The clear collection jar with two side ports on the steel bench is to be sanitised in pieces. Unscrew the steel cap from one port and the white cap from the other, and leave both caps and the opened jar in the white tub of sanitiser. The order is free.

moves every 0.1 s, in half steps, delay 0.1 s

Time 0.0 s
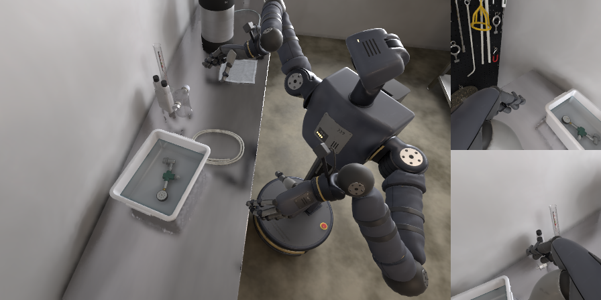C555 R494649438438562453443506582096t515488623i521606624m504606625r487607622l472604602e553635516 L530654325452568556568488572096t515512623i521394624m504394625r487393622l472396602e615673275

hold
R500500498
R501504490494498497500
R501510478485494492500
R503516463476492487500
R507522447467490480500
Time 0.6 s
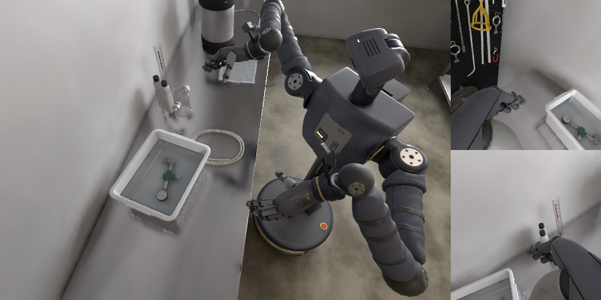C555 R494651433443560444441517579096t515488623i521606624m504606625r487607622l472604602e551636516 L530654325452568556568488572096t515512623i521394624m504394625r487393622l472396602e615673275

R512526434458486473500
R520526423447486464500
R528520416438488454500e451542492
R537514411430490442500e444552489
R543504410423494431500e444564487
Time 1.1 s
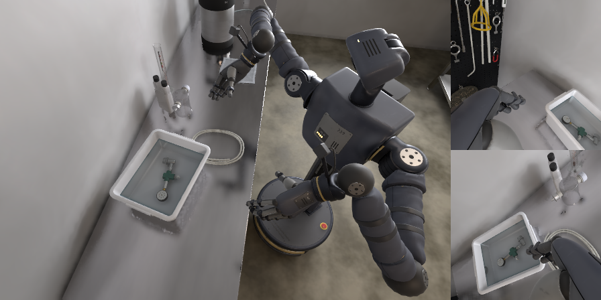C555 R502656410470538412452573548096t515488623i521606624m504606625r487607622l472604602e539645514 L530654325452568556568488572096t515512623i521394624m504394625r487393622l472396602e615673275

R546488416417498418500e450574488
R543472428415502406500e456584487
R535456445416506392500e465596492
R518444465414510380500
R494436487417512372500e489608493
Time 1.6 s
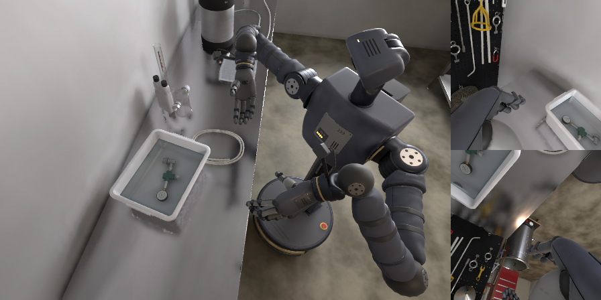C555 R511645392473483405539588474096t515488623i521606624m504606625r487607622l472604602e528668511 L530654324452568556568488572096t515512623i521394624m504394625r487393622l472396602e615673275

R471440508420512367500e505602495
R447452527424512367500e520598499
R433470541427510372500e533594504
R420492553430510376500
R413514564432510380500
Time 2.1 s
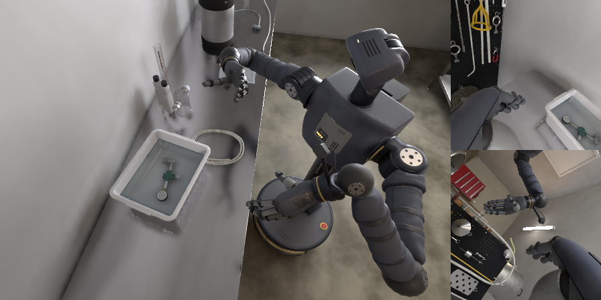C555 R495635401435481427575467442096t515488623i521606624m504606625r487607622l472604602e534693511 L530654324452568556568488572096t515512623i521394624m504394625r487393622l472396602e615673275

R409534576431512384500
R408550588427514390500
R412568600424518397500e571560505
R421586609423520401500e578548508
R434598617422524411500e582536508
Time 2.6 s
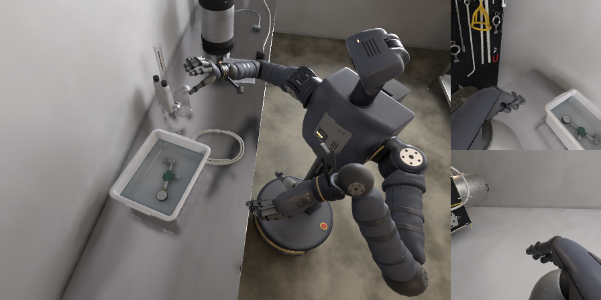C555 R470651427422511439492401491096t515488623i521606624m504606625r487607622l472604602e553709513 L530654324452568556568488572096t515512623i521394624m504394625r487393622l472396602e615673275

R447608624423530419500e582528508
R466614627426536427500e581520506
R484618627431540436500e579512506
R502614623437542446500e575504504
R515608617442544453500e571500503
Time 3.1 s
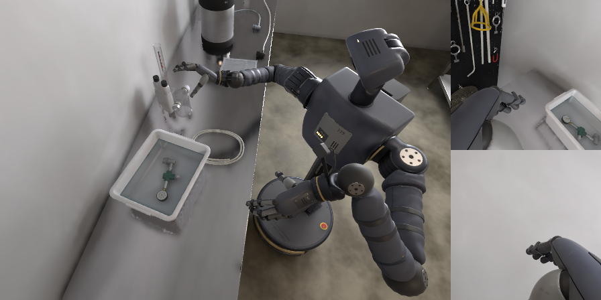C555 R462683461416526453447443562096t515488623i521606624m504606625r487607622l472604602e575714515 L530654325452568556568488572096t515512623i521394624m504394625r487393622l472396602e615673275

R528600607449544460500e565496502
R537590596457542467500e559492503
R541578585464540472500e551490502
R542564573469536478500e542490501
R540550559476532483500e534490500
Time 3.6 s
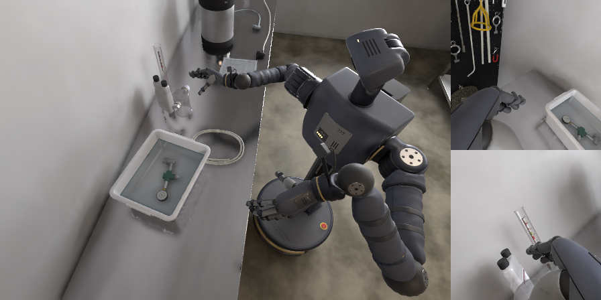C555 R472707488411537473467489594096t515488623i521606624m504606625r487607622l472604602e591713515 L530654325452568556568488572096t515512623i521394624m504394625r487393622l472396602e615673275

R534538544484526488500e526492499
R526526531489518491500e518494500
R514516518493510495500e510496501
R505506507
R500502502
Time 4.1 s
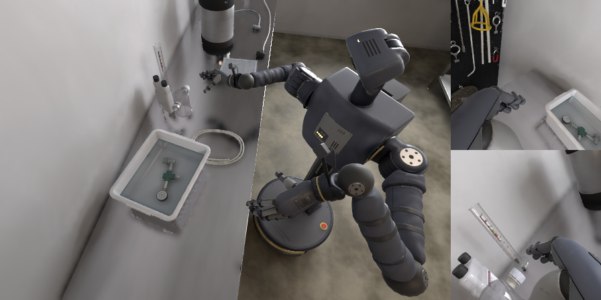C555 R478713496410540483481500598096t515488623i521606624m504606625r487607622l472604602e596711514 L530654324452568556568488572096t515512623i521394624m504394625r487393622l472396602e615673275

hold
hold
R490518497e492526485
R479542493e488550469
R466564490500502500500e480552468
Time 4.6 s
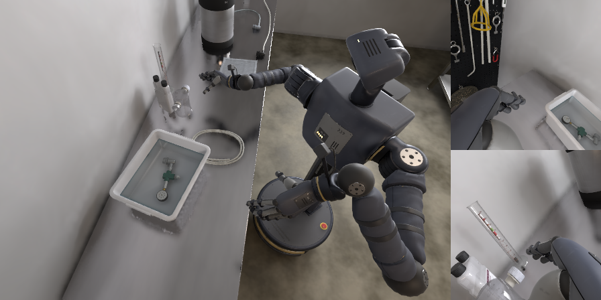C555 R476718495410541483481500598096t515488623i521606624m504606625r487607622l472604602e594717511 L530654325452568556568488572096t515512623i521394624m504394625r487393622l472396602e615673275

R458578489e470544472
R452582488e462540475
R446578487e456538473
R435568484e442534473
R427556483e432528474
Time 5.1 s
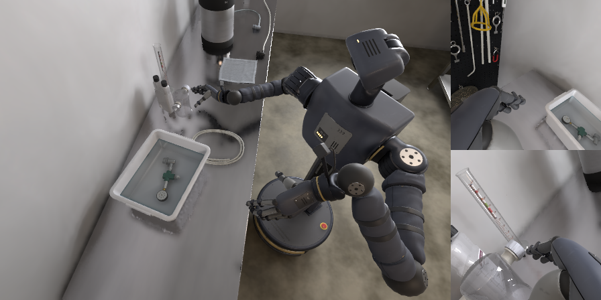C555 R461739492410540483482500598096t515488623i521606624m504606625r487607622l472604602e583728504 L530654325452568556568488572096t515512623i521394624m504394625r487393622l472396602e615673275

R430542487e433522478
R438530490e441516481
R455520492e456510484
R469514494e468506488
R483506496e483502494
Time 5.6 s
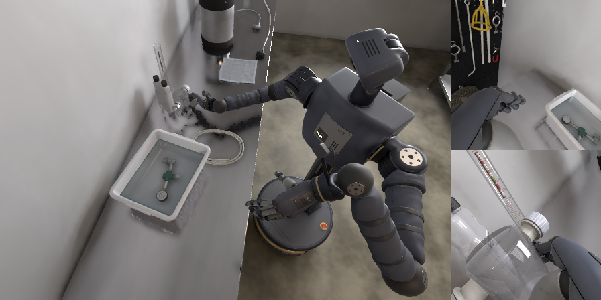C555 R446747489410540483482500598096t515488623i521606624m504606625r487607622l472604602e569732499 L530654325452568556568488572096t515512623i521394624m504394625r487393622l472396602e615673275

R496502499
hold
hold
Rt500504501i500496501m500496500r500496500l500497502
Ri500495501m500495500r500495500
Rt500504501i500495501m500495500r500495500l500497502
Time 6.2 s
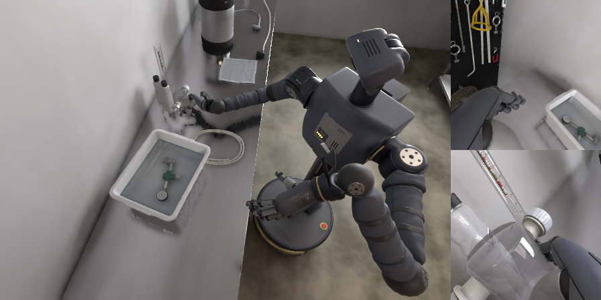C555 R445747489410541483482500598096t515490624i521604625m504604625r488604622l472603603e568732498 L530654325452568556568488572096t515512623i521394624m504394625r487393622l472396602e615673275

Rt500507500i500494500m500495500r500495500l500496502
Ri500494500m500495500r500495500
Rt500505500i500495500m500495500r500495500l500497502
Rt500506500i500495500m500495500r500495500
Rt500507500i500494500m500495500r500495500l500498501
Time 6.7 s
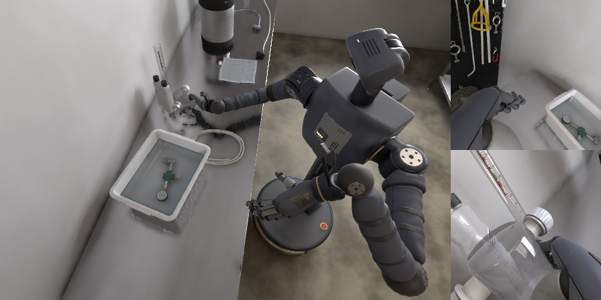C555 R445747489410541483482500598083t515498624i521595625m504597625r488597622l472598606e568732498 L530654325452568556568488572096t515512623i521394624m504394625r487393622l472396602e615673275

Ri500499500m500495500r500495500l500495502
Rt500502500i500499500m500499500r500499500l500495502
Rt500514501i500494501m500497500r500498500l501494502
Rt501526500i500486501m500494500r500497500
R500496500t502536497i500482500m500491500r500495500
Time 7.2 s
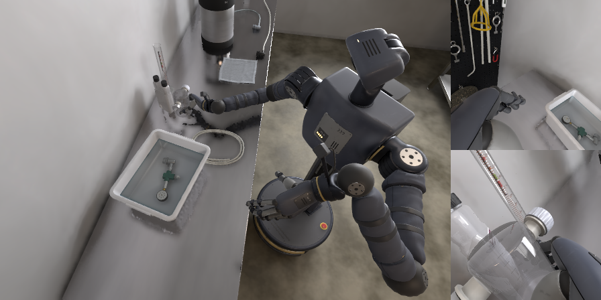C555 R445747489410541483482500598075t515502624i521591625m504594625r488594621l472591608e568732498 L530654325452568556568488572096t515512623i521394624m504394625r487393622l472396602e615673275

R502482500l500497501 L498508496
R502462500r500494501 L497516490
R506434499e493478521 L496526484
R510410497e488470530 L493534479
R511396474500498500500e477472525 L491538477
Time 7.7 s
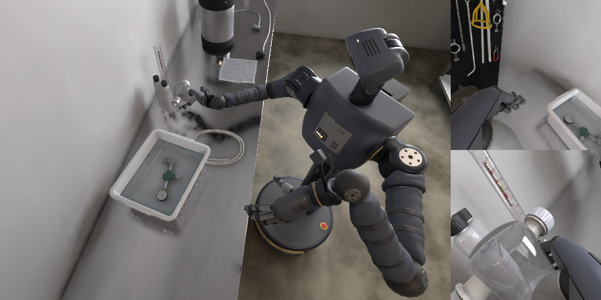C555 R447734489410541483482500598073t516503624i521590625m504593625r487594622l472591609e567728502 L528660322452568556568488572096t515512623i521394624m504394625r487393622l472396602e617677274

R512394450500496498500e464476515 L489540477
R508406422500490498500e450480506 L489542477
R507426398502484498500t500533496m500491499r501495500e441482497 L489542477
R506442386502480498500e436484490 L489542477
R505450382500478498500e431484485 L489540475
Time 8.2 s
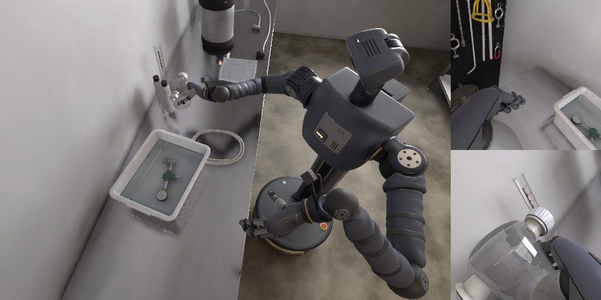C555 R449711466413543474471499596073t516503624i521590625m504593625r488594622l472591609e553722503 L525671315452568556568488572096t515512623i521394624m504394625r487393622l472396602e622684274

R507460380500476498500e429484479 L491540477
R507464378500474498500e430486471 L491540479
R504468376500472498500e432490460 L491540477498496500500
R506470376500472500500e437496452 L491542477498490502500
R510476376500472500500e442504443 L491542479499486504500
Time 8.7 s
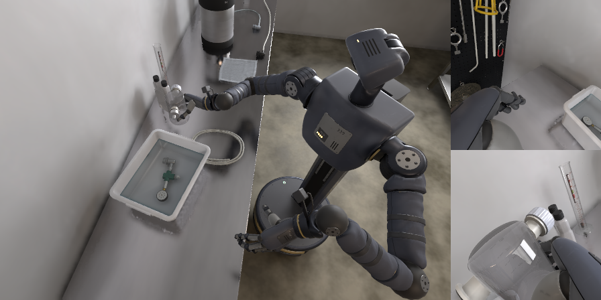C555 R451702432422544455450500586073t516503624i521590625m504593625r488594622l472591609e534719494 L522682309450568554566489574096t515512623i521394624m504394625r487393622l472396602e627690274

R512480375500470500500e449510434 L493542481497482504500
R516484377498470500500e459514429 L495540480497478504500
R520488376498470500500t499533497e464516426 L497542480497474504500
R526494376498472500500e472518423 L498544482497472506500
R531498377496474501500e480518422 L500542482497472508500
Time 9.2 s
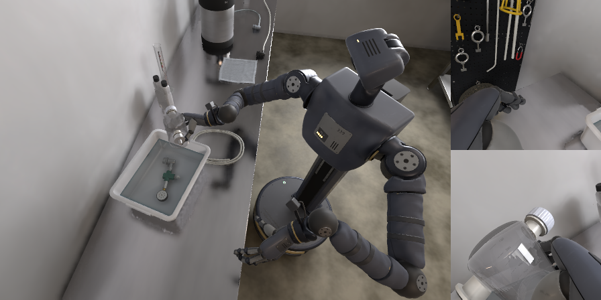C555 R456698397437544436429500570073t515503624i521590625m504593625r488594622l472591609e522723474 L520694303437566540549495587096t515512623i521394624m504394625r487393622l472396602e629696275

R537504378496474502500e488520423 L502542484497472508500
R541510380498476502500e492520422 L504542483497470508500
R546516383498480502500e498520422 L506542485497470510500
R550518385496482502500e506518421 L508542487497470510500
R554526388498486500500e514520418 L512542486499470510500
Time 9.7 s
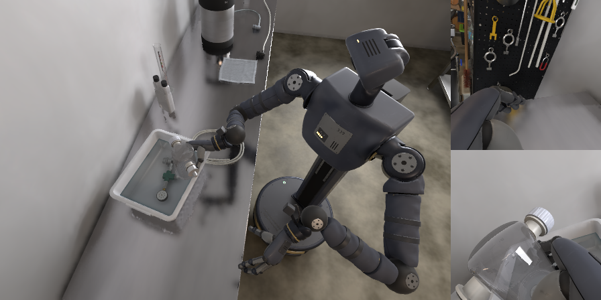C555 R468701363451541423416500554073t515503624i521590625m504593625r488594622l472591609e521728452 L521705298423561518523500597096t515512623i521394624m504394625r487393622l472396602e631706279

R559530392498492500500e519520415 L517540488500470512500
R561536391e527518412 L521540491500472512500
R561540393e533514413 L527538492500472512500
R559548398e538514419 L531536494500472512500
R558560404e541514428 L536534495500474512500
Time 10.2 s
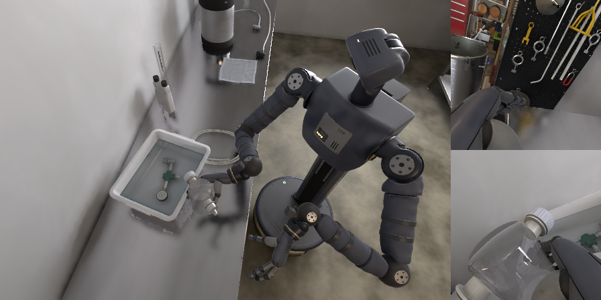C555 R484712333453540422414500551073t515503624i521590625m504593625r488594622l472591609e529733428 L527716294414551496496501600096t515512623i521394624m504394625r487393622l472396602e634715284

R550576417e543514446 L536532497500478512500
R540586432e542514462 L536530497500480512500
R525588460e532516486 L534526498499482510500
R512582484e521514503 L530524498499486508500
R502568498 L522518499499492506500
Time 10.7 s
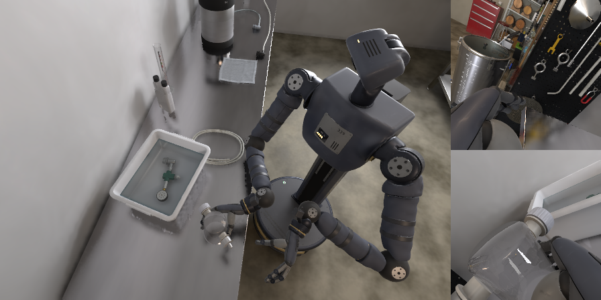C555 R494735318453540422414500551073t515503624i521590625m504593625r488594622l472591609e538737419 L536723292412542479478500597096t515512623i521394624m504394625r487393622l472396602e640722289

R500550502 L514514500501494504500
R500534502 L508508501
R500524500
R500518500
R500518502
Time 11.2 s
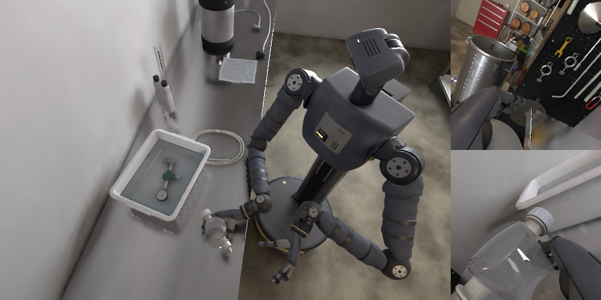C555 R493745318453540421414500551073t515503624i521590625m504593625r488594622l472591609e541739421 L538725292412541477475500597096t515512623i521394624m504394625r487393622l472396602e642723289

R500514502
R500512502
hold
hold
R500500500t500525499i500488501m500494500r500496500l501498501
Rt500509500i500496500m500498500r500499500l500499500
